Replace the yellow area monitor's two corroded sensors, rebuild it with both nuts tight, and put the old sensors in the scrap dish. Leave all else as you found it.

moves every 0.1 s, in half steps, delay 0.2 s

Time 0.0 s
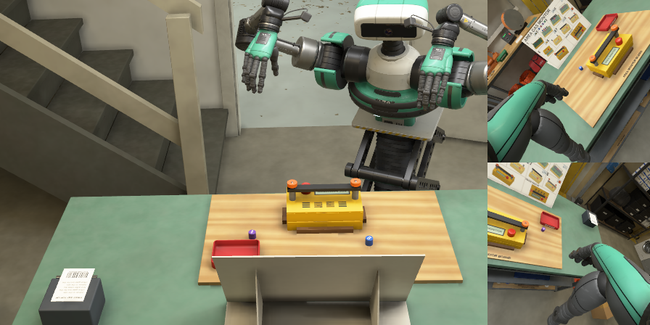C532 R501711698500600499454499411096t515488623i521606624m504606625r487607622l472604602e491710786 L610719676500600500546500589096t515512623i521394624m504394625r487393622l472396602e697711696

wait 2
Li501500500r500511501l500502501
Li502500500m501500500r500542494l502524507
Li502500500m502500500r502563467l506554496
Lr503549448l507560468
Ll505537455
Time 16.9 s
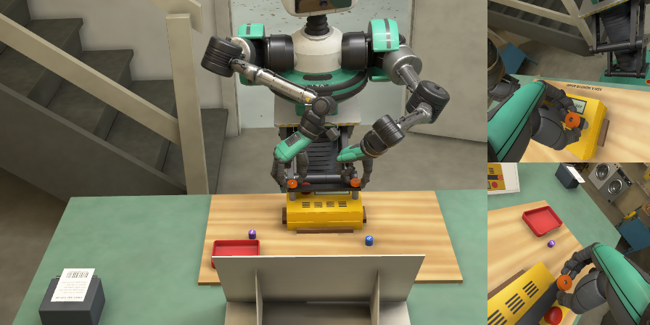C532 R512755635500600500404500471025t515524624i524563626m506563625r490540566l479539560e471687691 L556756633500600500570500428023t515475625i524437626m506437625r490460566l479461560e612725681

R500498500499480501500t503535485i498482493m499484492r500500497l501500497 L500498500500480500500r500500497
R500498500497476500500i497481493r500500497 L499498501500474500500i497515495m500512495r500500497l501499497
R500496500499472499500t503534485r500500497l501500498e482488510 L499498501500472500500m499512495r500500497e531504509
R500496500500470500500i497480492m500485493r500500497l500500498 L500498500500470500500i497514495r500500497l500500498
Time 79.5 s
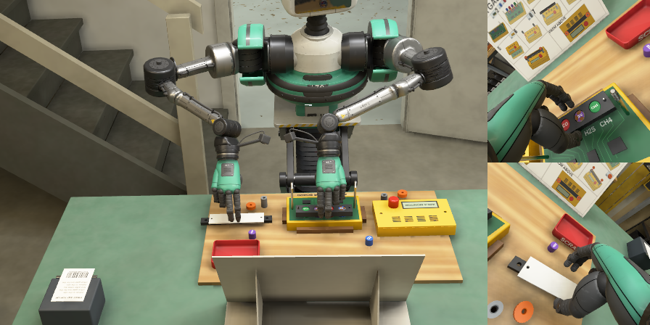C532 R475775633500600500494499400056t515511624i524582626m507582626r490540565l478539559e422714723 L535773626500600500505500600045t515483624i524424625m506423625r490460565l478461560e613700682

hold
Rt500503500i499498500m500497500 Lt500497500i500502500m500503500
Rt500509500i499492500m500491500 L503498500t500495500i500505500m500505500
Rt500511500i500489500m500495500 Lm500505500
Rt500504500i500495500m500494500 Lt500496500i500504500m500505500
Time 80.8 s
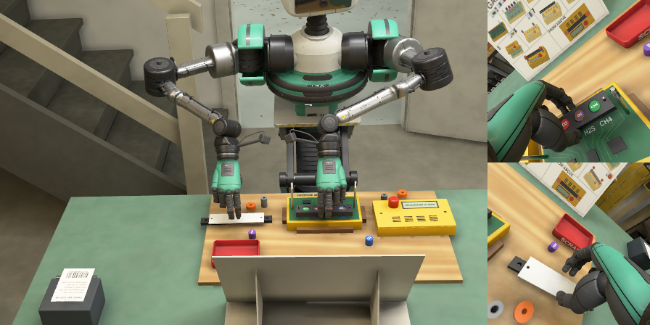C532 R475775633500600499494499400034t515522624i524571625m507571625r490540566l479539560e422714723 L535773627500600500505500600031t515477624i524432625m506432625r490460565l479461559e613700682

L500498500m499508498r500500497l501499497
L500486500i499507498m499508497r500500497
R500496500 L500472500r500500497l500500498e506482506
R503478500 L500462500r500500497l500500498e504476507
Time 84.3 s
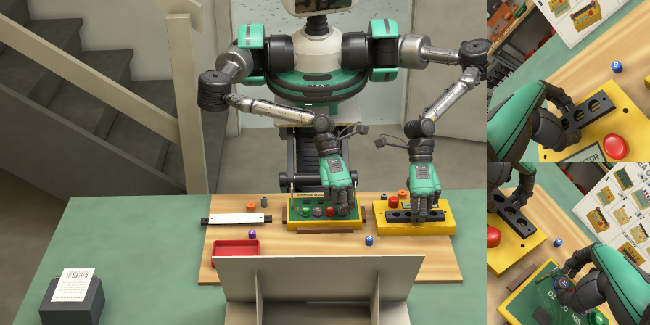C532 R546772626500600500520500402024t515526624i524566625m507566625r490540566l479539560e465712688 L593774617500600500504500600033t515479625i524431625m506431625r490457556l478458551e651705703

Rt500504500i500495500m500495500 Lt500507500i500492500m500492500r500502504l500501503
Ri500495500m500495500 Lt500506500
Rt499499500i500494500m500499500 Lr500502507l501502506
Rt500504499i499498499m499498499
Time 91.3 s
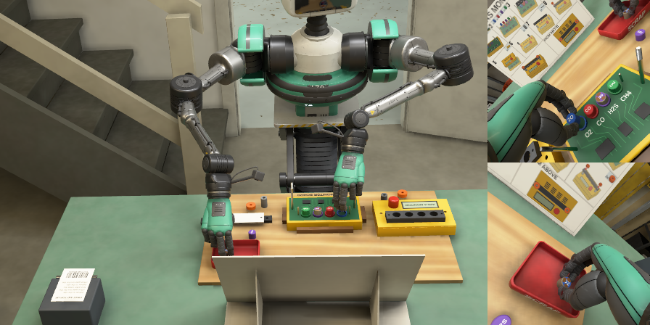C532 R470780595500600500494500400012t515531624i524558625m506558626r490543556l478542551e443719698 L547769626500600500530500595012t515467624i523440625m507440625r490458556l478459551e629701687

L500500500r500499500l500499499
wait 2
Rt500515496i498492497
hold
R499502501
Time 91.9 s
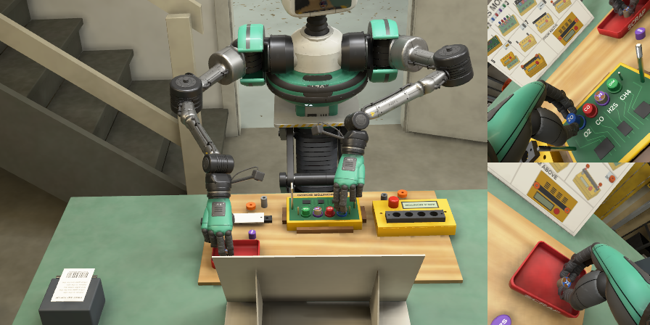C532 R470780595500600500494500400012t515531624i524558625m506558626r490543556l478542551e443719698 L547770626500600500530500596012t515467624i523440625m507440625r490457556l478458550e629701687

hold
hold
R500502500
hold
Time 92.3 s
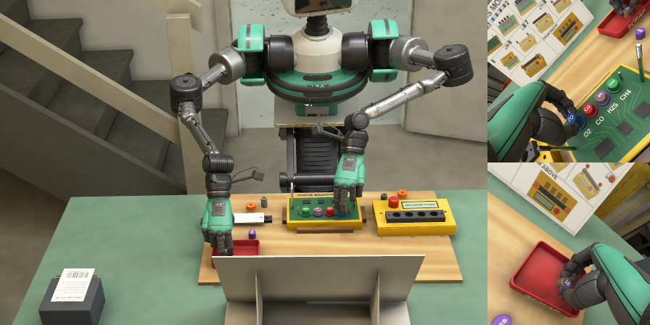C532 R470780595500600500494500400012t515531624i524557625m506558626r490543556l478542551e443719699 L547770626500600500530500596012t515467624i523440625m507440625r490457556l478458550e629701687

L499502501500502500500
L499504504
L500506506
L500504503
L500504500
L500504497
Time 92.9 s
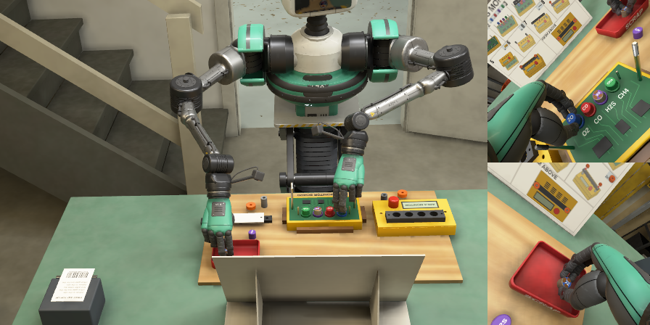C532 R470780595500600500494500400012t515531624i524557625m506558626r490543556l478542551e443719698 L547771627500600500530500595012t515467624i523440625m507440625r490457556l478458550e629702687

L501504496
L501504496
L501504499
L499506501
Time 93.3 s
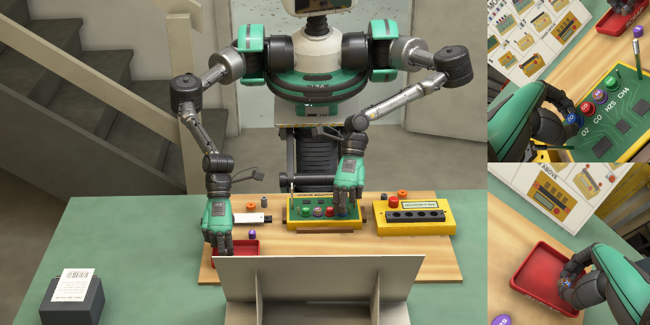C532 R470780595500600500494500400012t515531624i524557625m506558626r490543556l478542551e443719698 L547772626500600500530500595012t515467624i523440625m507440625r490457556l478458550e629702687

L499508501
L499510501
L500506500
hold
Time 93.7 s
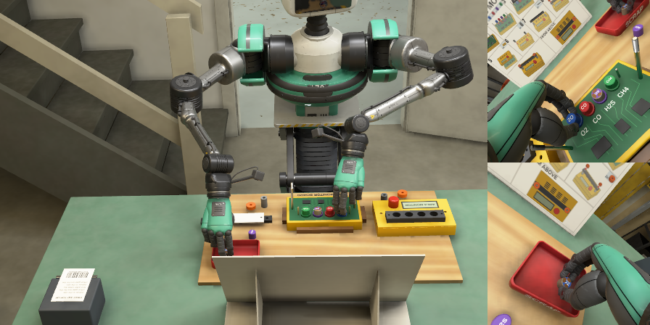C532 R470780595500600500494500400012t515531624i524557625m506558626r490543556l478542551e443719698 L547773627500600500530500595012t515467624i523440625m507440625r490457556l478458550e629703687

hold
Rt501512497i499494498m500495498 Lt501488497i499505499m499506498
R500500500t500504499i500498499m500498499 L500500500t500496499i500502499m500502499
R500498500t500499500i500501500m500501500 L500498500t500501500i500499500m500499500
Rt500499500i500501500m500501500 Lt500501500i500499500
R500496500t500498500i500502500m500502500 L500498500t500502500i500498500m500498500
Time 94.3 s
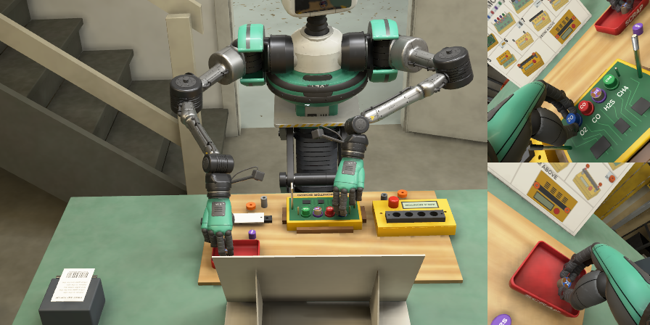C532 R470780595500600500494501400013t515530624i524558625m506559626r490543556l478542551e443719698 L547773627500600500530500595014t515468624i524439625m506440625r490457556l478458550e629703687

R500492500t500498500i500502500m500502500 L500494500t500502500i500498500m500498500
R500480500t500495500i500507500m500507500r500499501l500499501 L500482500t500505500i500494500m500493500r500501501l500501501
R504466501t500494500i500509500m500509500r500498504l500500503e499480501 L499466501t500510500i500489500m500489500r500502504l501503503
R525456514500498500500t500497500r500499503l500499504 L500442503t500514500i500485500m500485500l500501504
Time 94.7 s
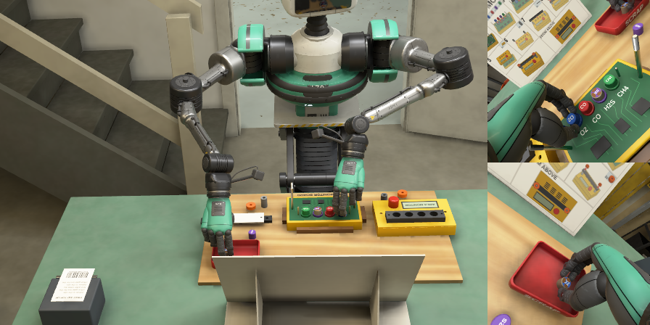C532 R470779595500600501494501400018t515528624i524561625m506562626r490543556l478542551e443718699 L547772626500600500530500595019t515471624i524437625m506437625r490457556l478458550e629702687

R552454530500494500500i500504500r500499506 L504418501r500501507l500501503e506462511
R580464545500490500500r500499505l501497504 L514406500500498500500l501500505e511458520
R600474553500486500500r500499505l501498503 L531406495500494500500r500500504
R607482558501486501500r500500502l501499503 L567454488503488500500r500500502l501500504
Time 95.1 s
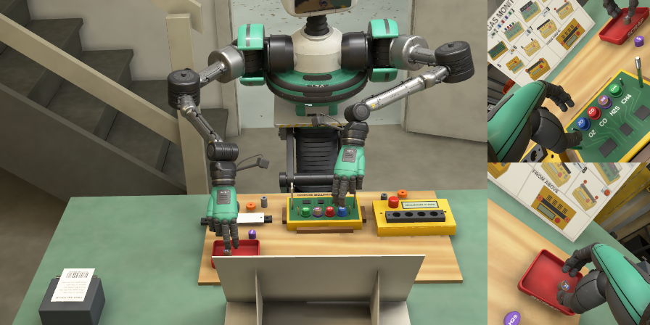C532 R477770599500600500497500400031t514524624i524569625m506570626r490541562l478541555e441713700 L548758626500600500530500595048t515484624i524422625m507422625r490460562l478460555e631695690

R608480556500486500500r500500502e510484493 L599504478500484500500l500500502
R611482556501486499500e516480490 L613538476500482500500r500500501
R610482558503486500500l500500501 L613544476500482500500
R604484558503486500500 L608546479501482499500
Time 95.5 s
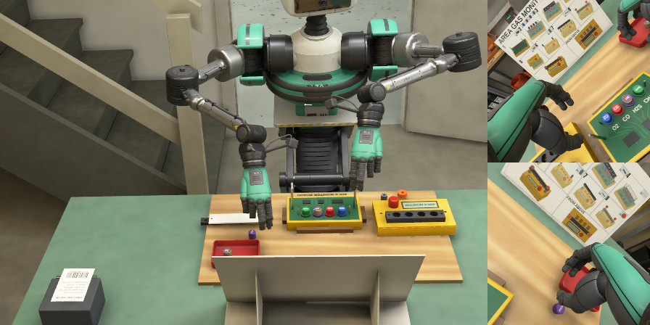C532 R500766611500600499507499400031t514524624i524570625m506570626r490540566l479539559e442710699 L564752623500600500521500598050t515486624i524421625m507421625r490460565l479461559e641696696

R598488555500486500500 L601544480500482500500e539522529
R584502546500488500500 L584542483499484499500e529514524
R566514536501492499500 L564538488499488499500
R539522520501496499500 L540532492
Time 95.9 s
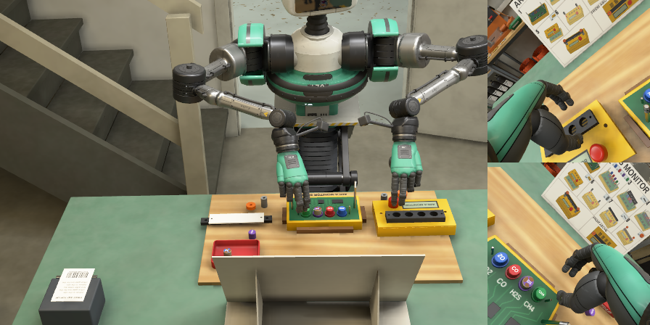C532 R520763622500600500516500401031t514524624i524570625m506570626r490540566l479539559e447708696 L584760619499600500509500600050t515486624i524421625m507421625r490460566l479461559e648701702

R517522509 L518524496500496500500
R504516504 L504514499
L500504500
hold
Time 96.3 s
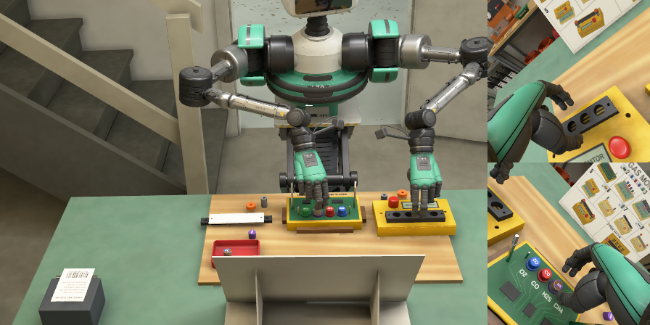C532 R530767627500600500519500402031t514524624i524570625m506570626r490540566l479539559e451711693 L593768617499600500503500600050t515486624i524421625m507421625r490460566l479461559e651704704

hold
R500512500t501503500i500497500m500496500e504496499 L500512500500502500500t500497500i500503500m500503500
R500524500t501506500i500495500m500494500 L499522499t500495500i500505500m500505500
R500526500i500495500m500494500 L497526500t500495500i500505500
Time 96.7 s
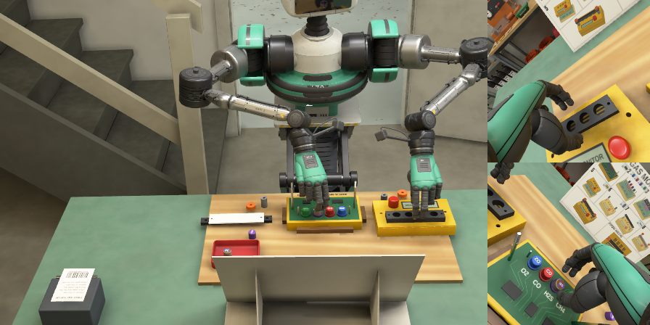C532 R530769627500600500519500402030t515524624i524569625m506569626r490540566l479539559e451710693 L593769617500600500504500600049t515485624i524421625m506422625r490460566l479461559e651704704

R500524500t500505500i500495500m500494500 L499522501t500495500i500505500m500505500
R500512500t500504500i500495500m500494500 L501510501t500496500i500505500m500505500
Rt500504500i500495500m500494499 L501504501t500496500i500505500m500505500
Rt500499500i500494500m500498499 Lt500501500i500505500m500505500
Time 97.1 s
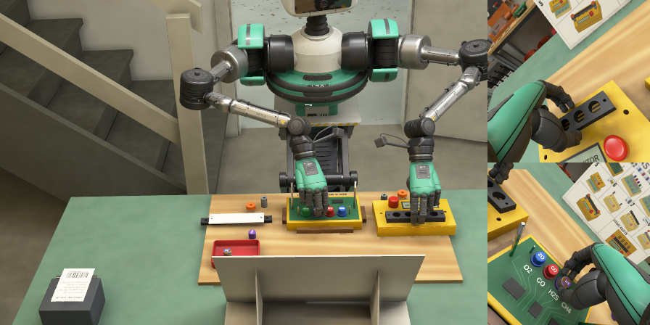C532 R530773627500600500520500402016t515530625i524562626m506561626r490540566l479539559e451712693 L593773617500600500504500600036t515479625i524428625m506428625r490460566l479461559e651705703

R500500500i500494500m500499499 Lt500501500i500505500m500505500
Rt500505499i499499499m500497499 Lt500498500i500501500m499500500
Rt501512497i499498498m500495498r500500498l500501499 Lt501491498i499502499m500501499r500500499l500500499
Rt501516496i499497498m500494498r500500497l501500497 Lt501485497i499504499m500504498r500500497l500500497
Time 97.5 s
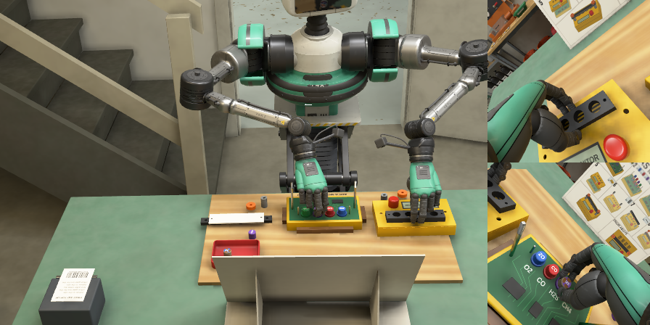C532 R530773627500600500520500402015t515529625i524558626m506560625r490540566l479539559e451712693 L593774617500600500504500600032t515480625i524433625m506433625r490460566l479461559e651706703

R500498500t501513496i499495498r500500497l501501497 Lt501483496i499507498m500507497l501500497
R500488500r500500497 L500498500t501486497r500500497
R500476500m500493497r500500497l501500498 Lt501487497i499509498m500508498r500500497l501499498
R500468500r500500497l500500498 L500492500l501499498
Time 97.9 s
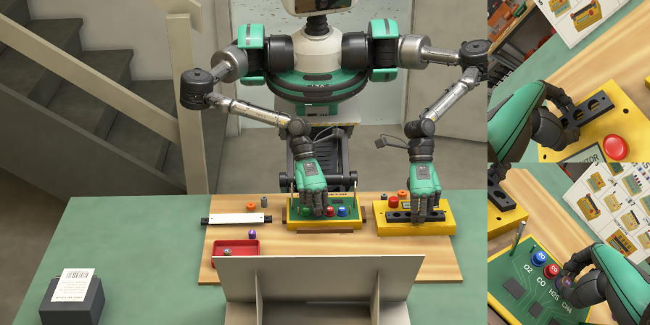C532 R530772627500600500519500402012t516532624i524559625m506560626r490540563l479540556e451712693 L593774617500600500504500600026t515474624i523433625m506433624r490460563l479461557e651706703

R496464499 L500484500r500500497l500500498
R472464483500504500500m499493497r500501497l500500498 L499478501t501487497l500500498
R442470464500508500500 L499478501m499506498r500499497l500500498
R416486445500512500500r500501497l500501498e476494515 L499484501
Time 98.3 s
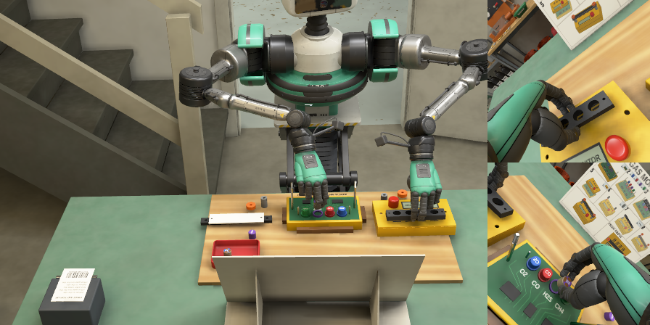C532 R527765625500600500518500402012t516532624i524559625m507560626r490540560l479540554e450709694 L593771617500600500504500600024t515474624i523435625m507435625r490460560l479460554e651705703

R402502434500514500500e476502515 Lr500499498l500499498
R395510430500516500500e483506511
R393514431500518500500t500513497i499494499m500492497r499501499l500501499
R396510431497516500500t500515496i498493498m500492496 Lr499499499l500499499
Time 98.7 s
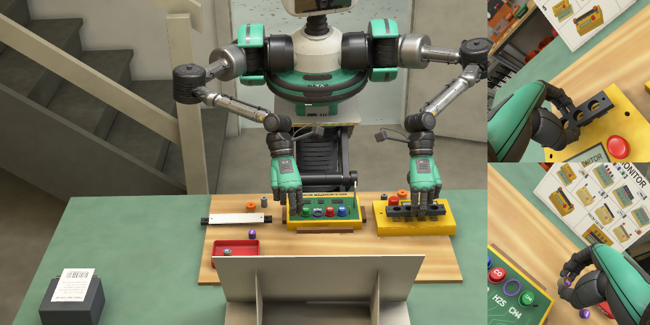C532 R507765612500600501508501400012t516532624i524559625m506560626r490541557l478541552e446710697 L593769617500600500504500600024t515474624i523435625m506435625r490459557l478459552e651704704

R400514435499516501500t500516495m500491496r500502499
R414516444500514500500
R433518457499510501500
R459522473497506500500t501516495
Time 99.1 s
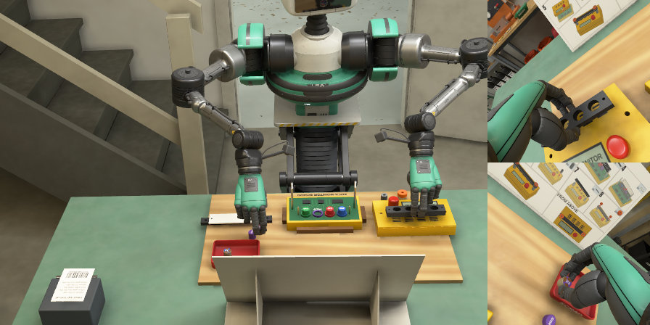C532 R486768599500600501497501400012t515532625i523558625m506560626r490543556l478542551e446713697 L593769617500600500504500600024t515474624i523435625m506435625r490458556l478458551e651704704

R482520487497504500500
R494514497
Rt500511496i499495498m500493497
hold
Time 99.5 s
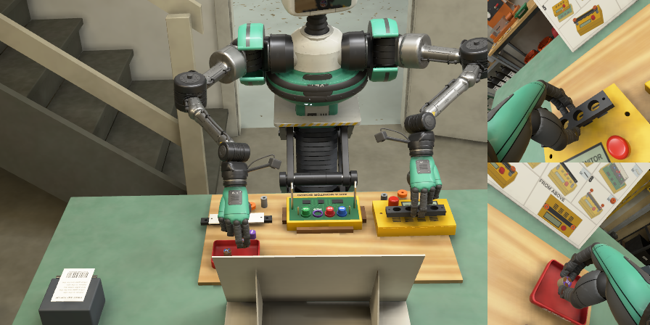C532 R480772595500600500494500400012t515532625i523559625m506560626r490543556l478542551e447715696 L593769617500600500504500600024t515474624i523435625m506435625r490458556l478458551e651704704

R500498500
R500500500t500512497
R506512500
R508524500e506502494
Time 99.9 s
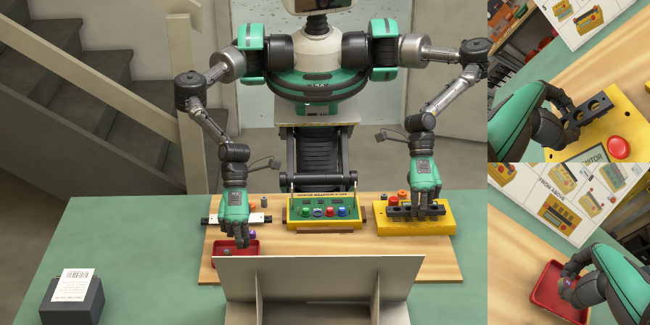C532 R480772595500600500494500400012t515531624i523558625m507559626r490543556l478542551e446715696 L593769617500600500504500600024t515474624i523435625m506435625r490458556l478458551e651704704

R506528500
R501526501
R500522503500500500500
R499518501
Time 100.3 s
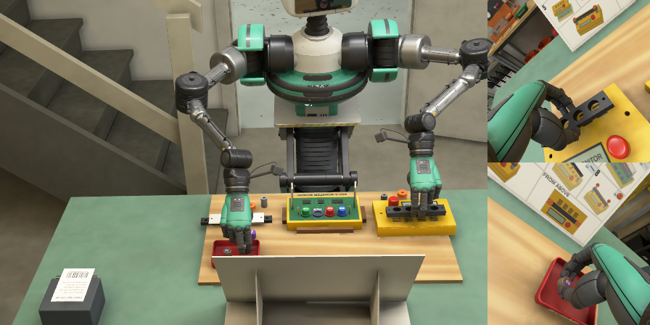C532 R482778595500600500494500400012t515531624i523558625m507559626r490543556l478542551e447717695 L593769617500600500504500600024t515474624i523435625m506435625r490458556l478458551e651704704

Lt500487497i500506498r500499500
hold
hold
Rt500506499i500498500m499497499
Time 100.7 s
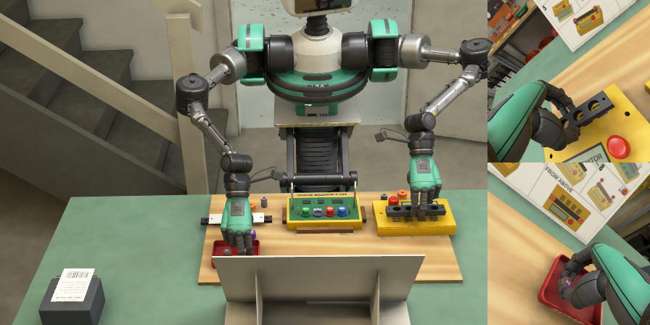C532 R482780595500600500494500400012t515531624i523558625m507559625r490543556l478542551e448718695 L593769617500600500504500600024t514474624i524435625m506435625r490457556l478458551e651704704

R500498500t500499500i500499500m500499500
Ri500501500m500501500
R500498500t500499500i500502500m501502500
R500496500t500499500i500503500m500503500
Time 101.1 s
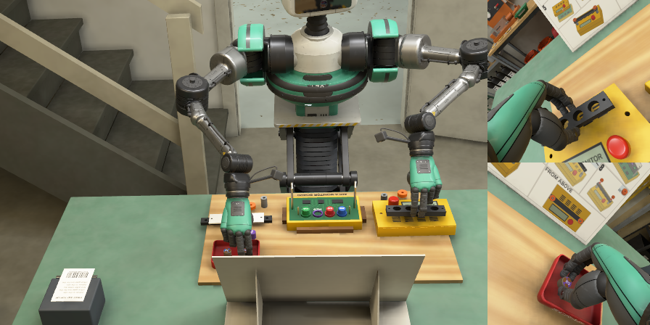C532 R482780595500600500494500400015t515529625i524559625m507560626r490543556l478542551e448718695 L593769617500600500504500600024t514474624i524435625m506435625r490457556l478458551e651704704

R500492500t500498500i500503500m500503500
R500480500t500493500i500508500m500508500r500498504l500499501
R501468504500496500500t500495500i500508500r500499503l501498505
R503462517500472500500r500498507l500499504
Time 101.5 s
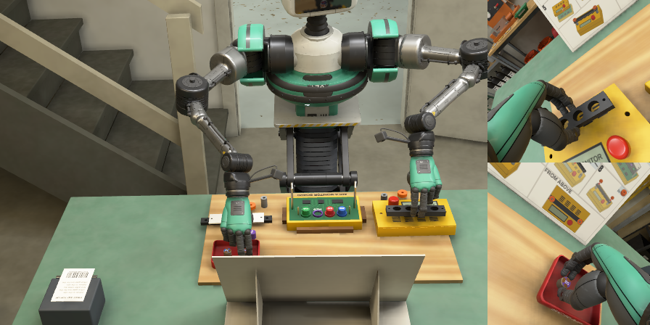C532 R481778595500600500494500400023t515527625i524564625m507565626r490542557l478541551e447717695 L593769617500600500504500600024t514474624i524435625m506435625r490457556l478458551e651704704

R502464531500444500500l500499502
R502476540499422501500r500500504l500500502
R504492547499410501500r500500502e471516522
R505500551499404501500r500500502e483520514
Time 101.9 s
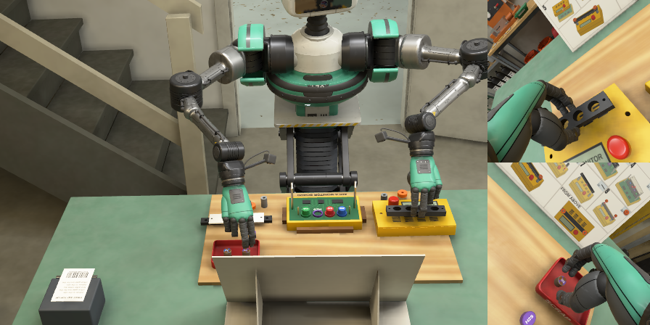C532 R482771599500600500522500402031t515524625i524570625m507570626r490540563l478540555e443716698 L593769617500600500504500600024t514474624i524435625m506435625r490457556l478458551e651704704

R507500550499402499500l500500502e499524504 L501500499
R508504545499412499500e511522492
R507510538500428500500r500500501
R504518527500452500500l501500501
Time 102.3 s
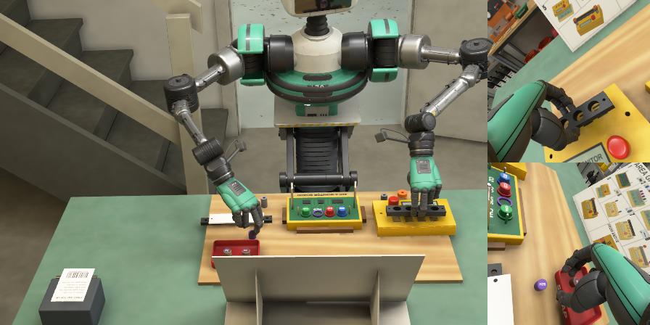C532 R484771610500600500580500440031t515523625i524570625m507570626r490541565l478540558e439720702 L593769617500600500504500600024t514474624i524435625m506435625r490457556l478458551e651705704

R504522516501472499500
R501518507501486499500
Rl500499501
hold
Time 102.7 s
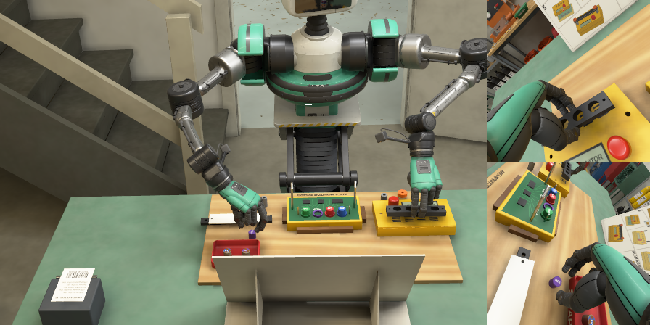C532 R484775614500600500595500468031t515523625i524570625m507570626r490541566l479540559e442724700 L593769617500600500504500600024t514474624i524435625m506435625r490457556l478458551e651704704

hold
R507498504t500499500i500502500m499501500
R511500506501502501500 Lt502487497
R507500504i500501500
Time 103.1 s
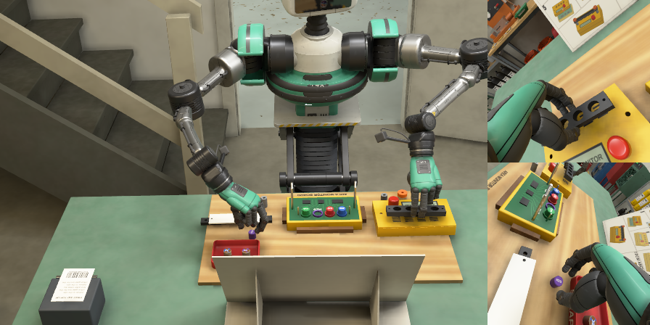C532 R485775615500600500595500468032t515523625i524570625m507570626r490541566l479539560e442724700 L593769617500600500504500600024t514474624i524435625m506435625r490457556l478458551e651704704

hold
hold
hold
R499512501t500507500i500495500m500494500
R499524501
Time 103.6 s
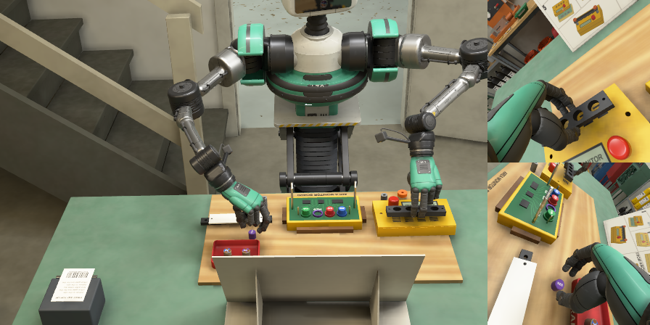C532 R486775615500600500595500468033t515523625i524571625m506571626r490541566l479539560e442724700 L593769617500600500504500600024t515474624i524435625m506435625r490457556l478458551e651704704

R500528500t500506500i500494500m500494500
R500520500t500505500i500494500m500494500
R501512501t500505500i500494500m500494500
Rt500506500i500494500m500493500
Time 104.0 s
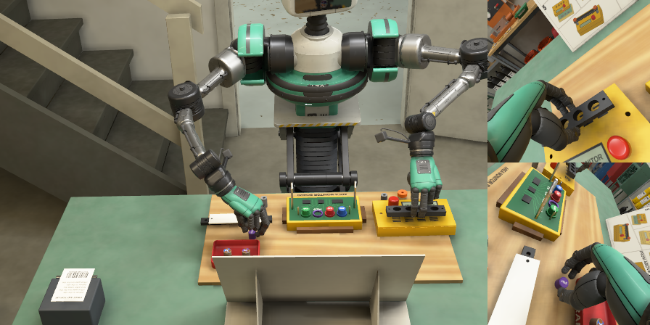C532 R486780615500600501595500468020t515530625i524565626m506564626r490541566l479539560e443726700 L593769617500600500504500600024t515474624i524435625m506435625r490457556l478458551e651704704

Rt500501499i500494499m500498499
Rt501507498i499497499m500496498r500500499l500500499
Rt501514495i499496498m500494496r500500497l501500498
Rt502517495i499495498m500494497l501500497
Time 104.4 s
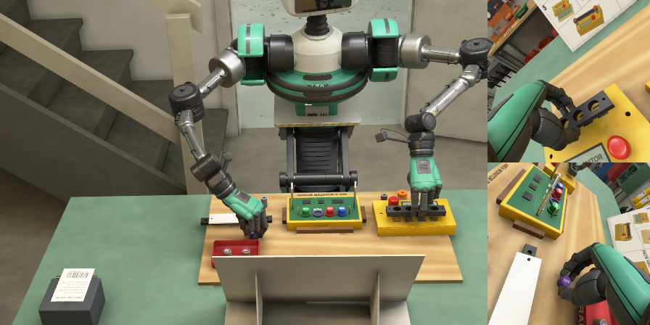C532 R486781615500600500595500468014t515531625i524560626m506560626r490541566l479539560e443726700 L593769617500600500504500600024t515474624i524435625m506435625r490457556l478458551e651704704

Rt501513496i499495498r500500497
R500496500r500500497l501500497
R500490500
R503478500r500500497l500500498
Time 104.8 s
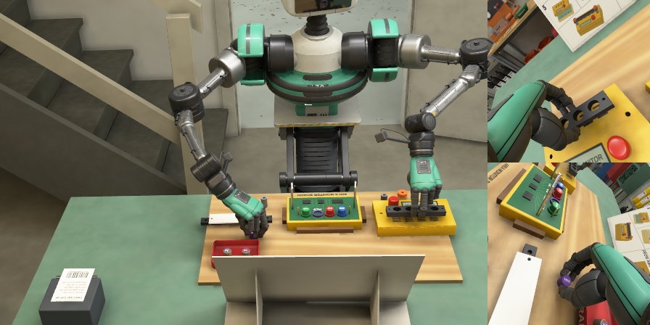C532 R486781615500600501595500468012t515533624i524561625m506560625r490540563l479539557e443726700 L593769617500600500504500600024t515474624i524435625m506435625r490457556l478458551e651704704

R517458506500510500500i499494498l500500498
R537440512500526500500t501513496r499500497l500500498e474468517
R565436521500544500500t501514496m500493497l500501498e470460521
R590442526501560499500t501516495i498492498m500492497r500501498e477456517
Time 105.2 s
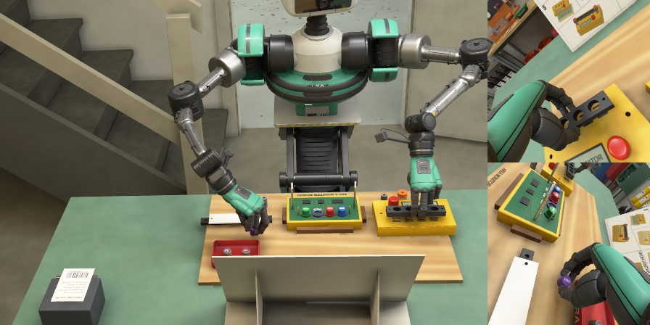C532 R488775616500600501593501463012t515533624i524561625m506560625r491540560l479539554e440723701 L593770617500600500504500600024t515474624i524435625m506435625r490457556l478458551e651704704

R601452529501566499500l500501499
R601460529501568499500r500501499l500501499
R604468529503568497500r499501499
R604478529503570497500
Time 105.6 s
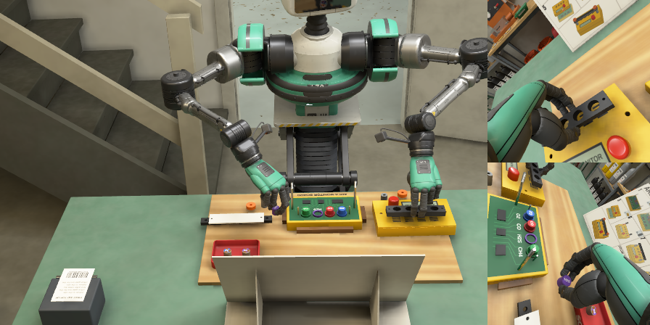C532 R507763621499600500568501426012t515533624i524560626m507560626r490541557l479540552e438713702 L593769617500600500504500600024t515474624i524435625m506435625r490457556l478458551e651704704

R587504524501560499500
R563532516500544500500t502516495r500501499l500501499
R535544510500526500500e533508479
R513540504e516508490
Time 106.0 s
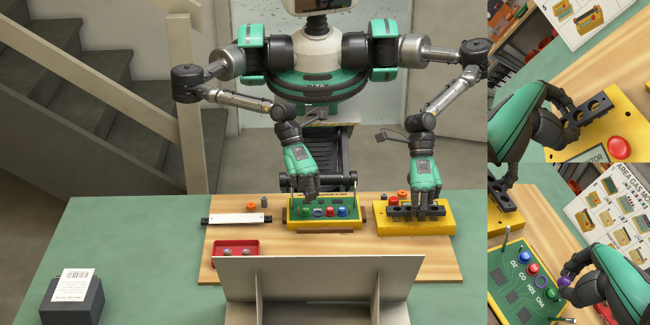C532 R527762626500600500528500404012t515533624i524560626m507560626r490542557l478541551e449709695 L593769617500600500504500600024t515474624i524435625m506435625r490457556l478458551e651704704

R501530501
R499518501
R499510501
hold
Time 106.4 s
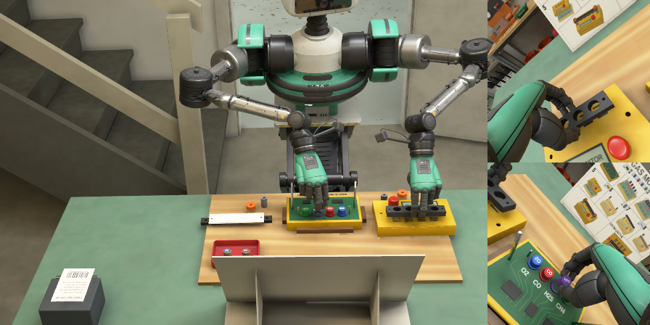C532 R530769627500600500520500402012t515533624i524560626m507560626r490542556l478542551e451711693 L593769617500600500504500600024t515474624i524435625m506435625r490457556l478458551e651704704

hold
hold
hold
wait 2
R499498501
